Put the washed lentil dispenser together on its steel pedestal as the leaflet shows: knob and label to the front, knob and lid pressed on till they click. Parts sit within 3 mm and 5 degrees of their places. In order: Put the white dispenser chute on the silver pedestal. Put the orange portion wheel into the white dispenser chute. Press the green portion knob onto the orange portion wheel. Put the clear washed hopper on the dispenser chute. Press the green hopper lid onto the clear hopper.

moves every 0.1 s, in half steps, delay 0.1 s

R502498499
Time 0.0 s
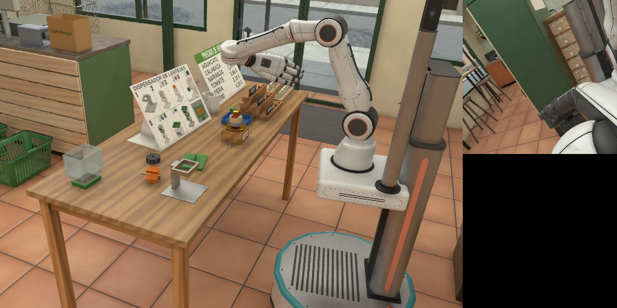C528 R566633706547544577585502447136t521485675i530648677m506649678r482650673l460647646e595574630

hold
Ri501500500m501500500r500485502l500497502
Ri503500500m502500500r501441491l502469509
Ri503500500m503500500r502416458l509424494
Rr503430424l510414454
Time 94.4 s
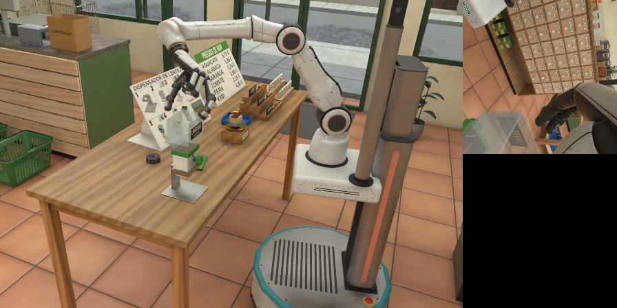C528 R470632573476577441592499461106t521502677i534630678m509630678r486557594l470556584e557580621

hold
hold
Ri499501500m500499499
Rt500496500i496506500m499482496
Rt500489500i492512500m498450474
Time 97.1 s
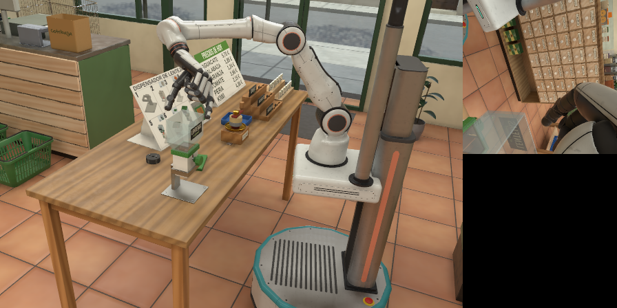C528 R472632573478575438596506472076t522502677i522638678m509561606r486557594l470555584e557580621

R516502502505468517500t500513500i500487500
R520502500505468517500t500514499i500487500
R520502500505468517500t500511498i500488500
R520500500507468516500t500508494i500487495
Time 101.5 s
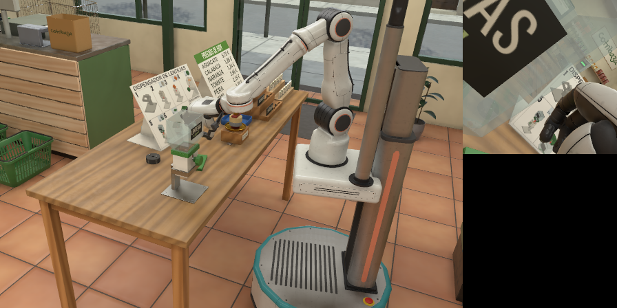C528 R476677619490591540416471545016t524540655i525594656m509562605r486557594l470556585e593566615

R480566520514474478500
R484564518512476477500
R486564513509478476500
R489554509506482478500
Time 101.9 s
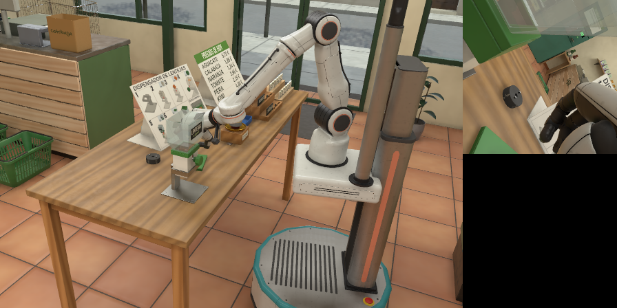C528 R473689623496588548406481527016t524540655i525594656m509562605r486557594l470556585e582568613

R492546508504484481500
R496536506502488484500
R499528503501490487500
R501514502499494492500
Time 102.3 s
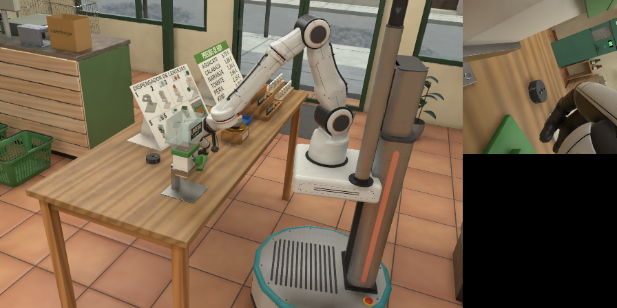C528 R471701624505585552401498514016t524540655i525594656m509562605r486557594l470556585e573572612

hold
hold
hold
R505510507499502503500
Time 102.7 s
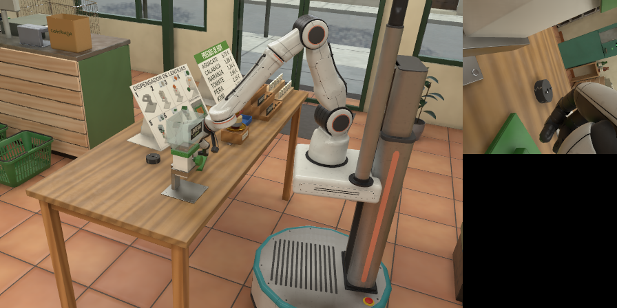C528 R471702624507586551401500513016t524540655i525594656m509562605r486557594l470556585e572572612

R510522513
R509528516
R505526515
R503524512
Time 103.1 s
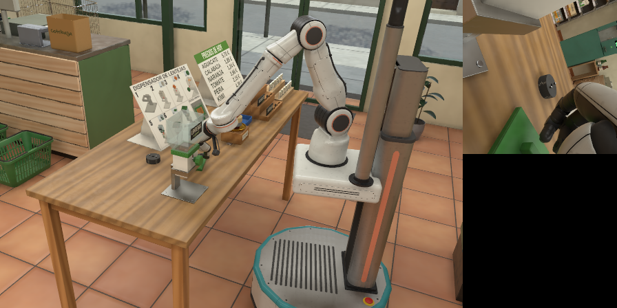C528 R473707627506586551401499513016t524540655i525594656m509562605r486557594l470556585e571573612

R503516507
hold
R503500503
hold
hold
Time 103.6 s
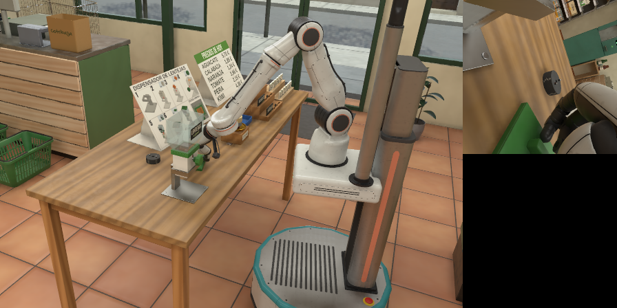C528 R473710628506586551401499513016t524540654i525594656m509562605r486557594l470556585e568574612

Rt500502501i500498501
Rt500505501i500496501
hold
Ri501495500
Ri501494500
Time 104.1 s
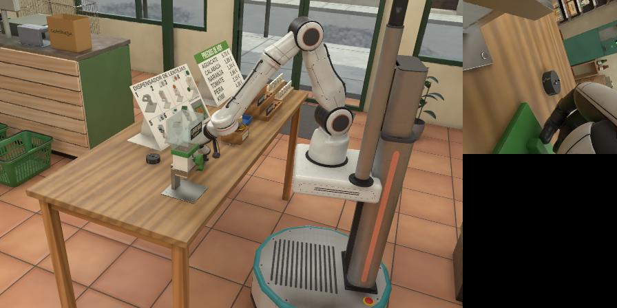C528 R473710628506586551401499513010t524544655i524591657m509562605r486557594l470556585e568574612

Rt501502500
Rt500502500i500495500
Rt500503500i500495500
Rt500503500i500495500
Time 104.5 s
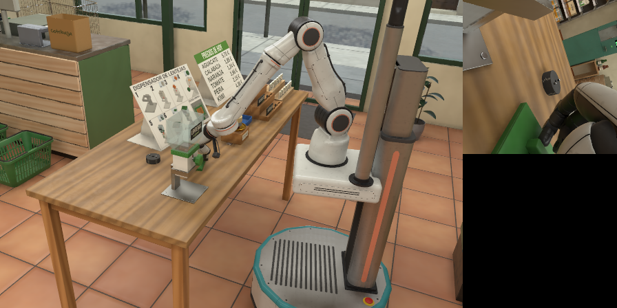C528 R473710628506586551401499513006t524546655i525586657m509561605r486557594l470556585e568574612

Rt501504500i501495500
Rt501499500i501495500
Ri501495500
Ri500494500
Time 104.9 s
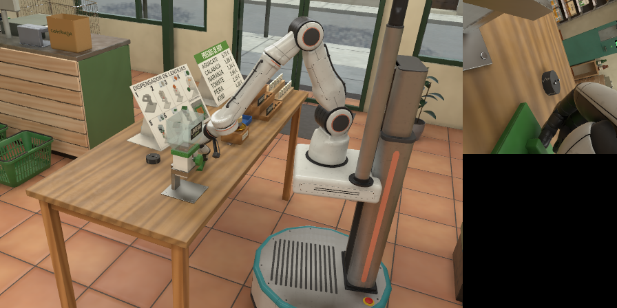C528 R473710628506586551401499513002t524548655i526581657m509561605r486557594l470556585e568574612

Rt500504499i500498499
Rt501509497i501496497m500500497r500501496l500500497
Rt501513495i502493495m500499495r500500496l501500496
Ri502491495r500500496l501501496
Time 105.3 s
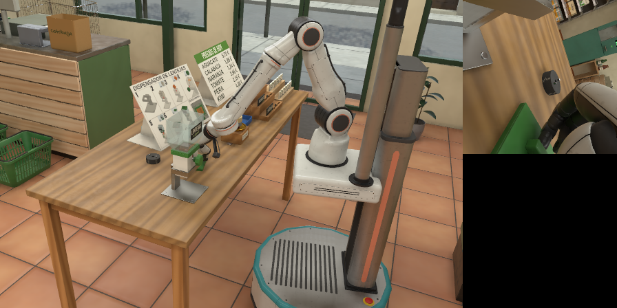C528 R473710628506586551401499513001t524548655i526579656m509562604r486557592l470556583e568574612

Rt501512495i501490495m500500495r500500496l501501496
Rm500500495r500500496
Rr500501496l501501497
Rm500500496r500501496l500501497
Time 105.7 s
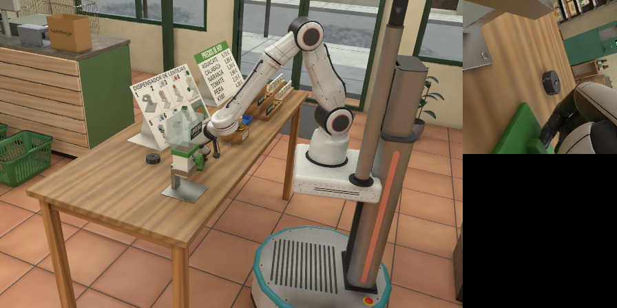C528 R473710628506586551401499513000t524549654i526579656m509561597r486557587l470557578e568574612

R501498502m500500496r500501496l500501497
R501482502
R501462502t501510496i501492496m500501496r499501496l500501497
R503440501t501506498i501495498
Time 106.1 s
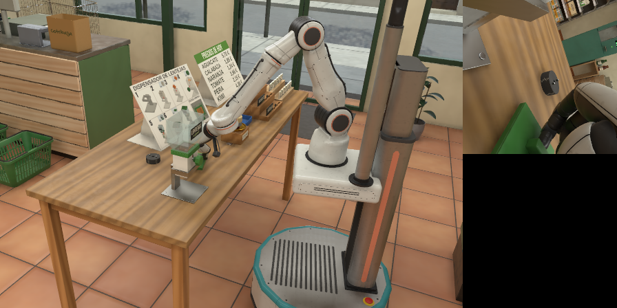C528 R473709628506586551401499513000t524549654i526579656m509561593r486558583l470558575e569573612

R503426501t501505498i501496498m500502498r499502498l500501498
R502412499i501495498m500502498r500502499l500501499
R501404502t501507497i501494497r500502499
R501398502t501508497i501493497
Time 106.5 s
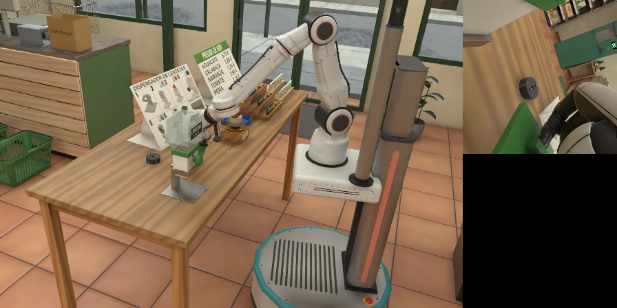C528 R473691628506586551401499513001t524549655i526580657m509564589r486560580l469559572e580569615

R503396501t501509496i501492496
R503398501t502510495i502491495
R503400501t502511495i502490494
R501398502
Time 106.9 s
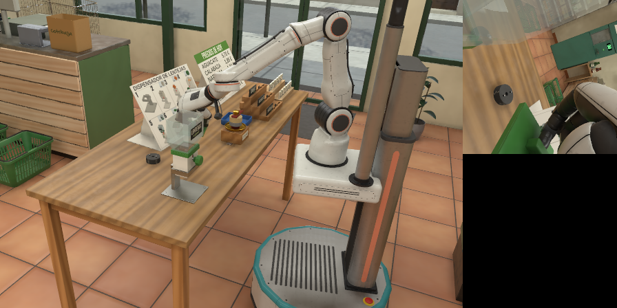C528 R473669628506586551401499513001t524550654i526580656m509564588r486561579l469560572e592566618

R501396502i502490495
R503398501
R503400501
R501404502
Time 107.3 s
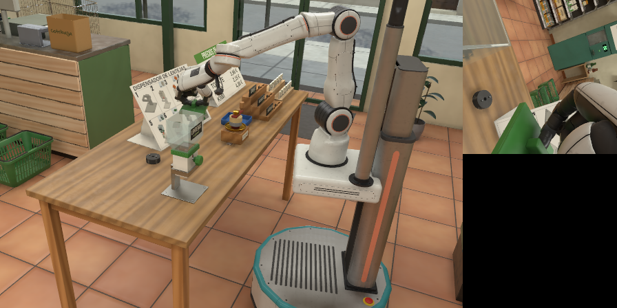C528 R473647628506586551401499513001t524550654i526579656m509564588r486561579l469560572e600565620

R501410502
R501422502
R501436502
R501462502
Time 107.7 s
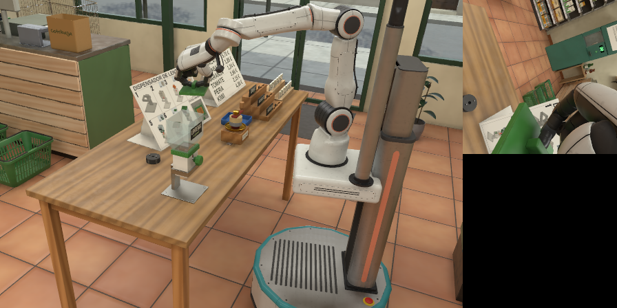C528 R473631628506586551401499513001t525550654i526579656m509564588r486561579l469560572e603565621

R503488501
hold
R501498502
hold
B500506500
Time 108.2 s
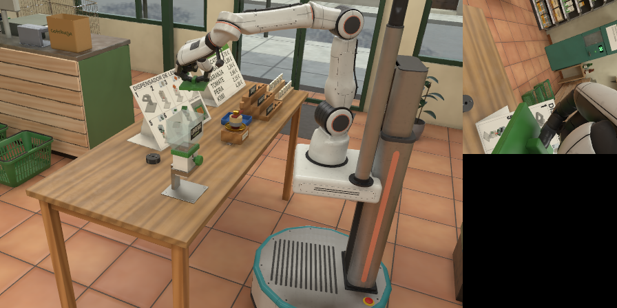C528 R473626628506586551401499513001t525550654i526579656m509564588r486561579l469560572e603565621

B501515500
B501526500
B501537500
Rt501509497i501491496 B501546500
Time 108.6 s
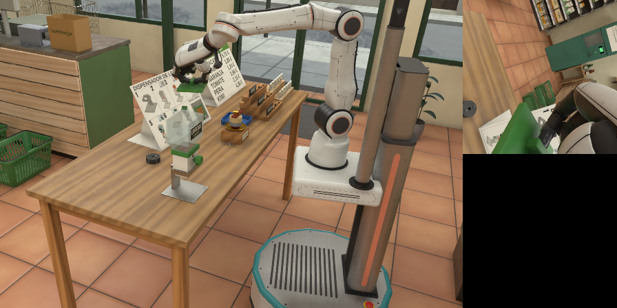C528 R472626623506586551401499513001t525550654i526580656m509564588r486561579l469560572e602565615

Rt501506498i501494498 B502553500
Rt501504498i501496498 B502558500
B502563500
B502565500
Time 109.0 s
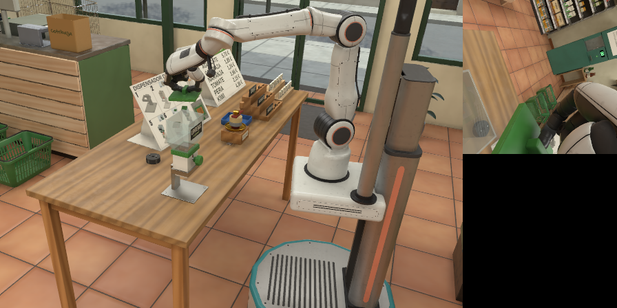C528 R466626597506586551401500513001t525549655i526580657m509564588r486561579l469560572e597565592

B503567499
B503565499
B502561500
B502555500
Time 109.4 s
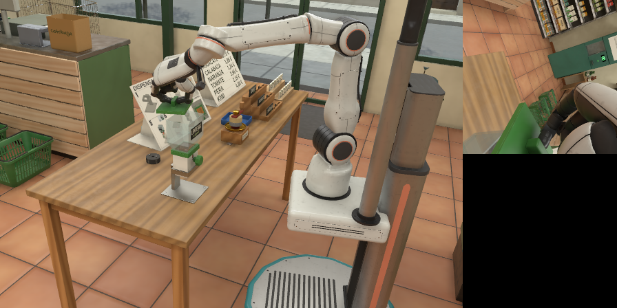C528 R460626568507586551401500514001t525549654i526580657m509564588r486561579l469560572e591565564

B502549500
Rt501505498i501495497 B501542500
Ri500495498 B501533500
B501521500
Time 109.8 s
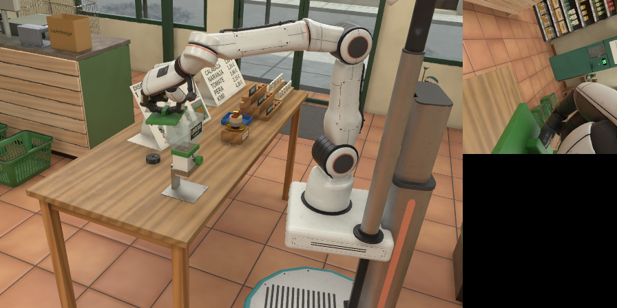C528 R456626549507586551401500514001t525549654i527580656m509564588r486561579l469560572e587565543

B500510500
hold
hold
hold
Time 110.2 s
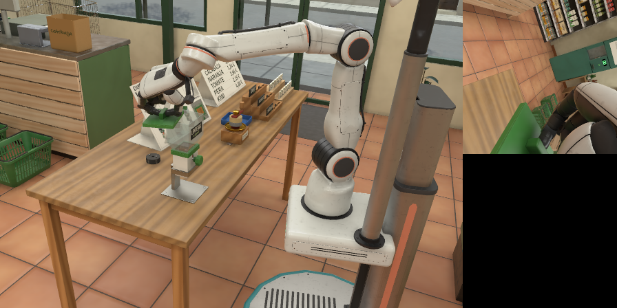C528 R456626545507586551401499514001t525549654i526580657m509564588r486561579l469560572e585565537

hold
R505496517501506497500
R512494536503514497500
R521498556503518497500i501495497
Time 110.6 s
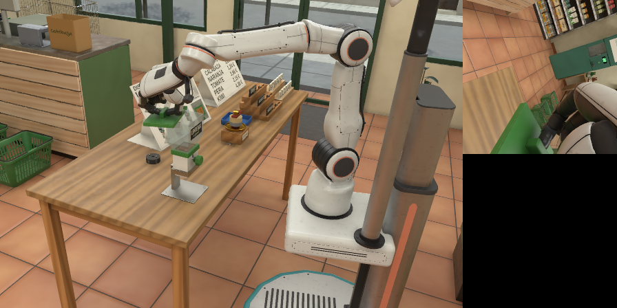C528 R456626547509585551401500517001t525549654i526580657m509564588r486561579l469560572e585565537

R528506568503518497500
R536510580504520498500
R539508579504518500500
R538506571503514503500t500506498i501494497
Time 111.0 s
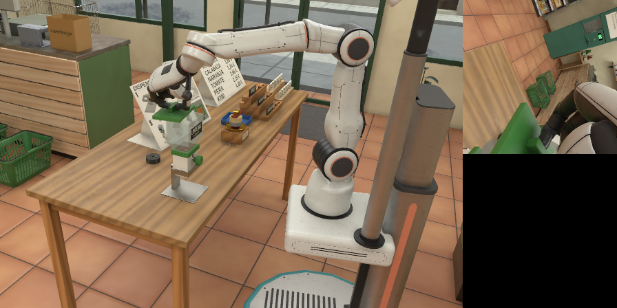C528 R463627563518584551405501531001t525549654i526580656m509564588r486561579l469560572e586565538

R537508563503512507500t501508497i502493496
R527512545501510508500t501509497i502491496
R519516529501508508500t502510496i502490495
R509510511t501511496
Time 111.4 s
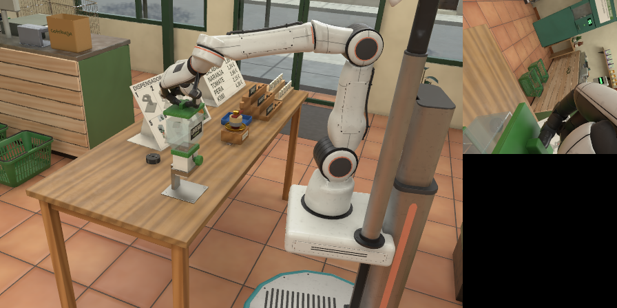C528 R469630574518585550408497539001t524550654i527579656m509564588r486561579l469560572e593565538

R503504503t501509496i501491495
Rt501508497i501492496
Rt501504499i501495498
hold
